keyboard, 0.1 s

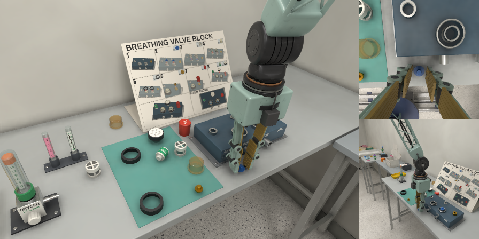R 196 484 491, 0 100 0, 94 0 35, 34. Base. Camera 512, 2 57 82, 100 -4 0

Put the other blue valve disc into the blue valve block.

> x25
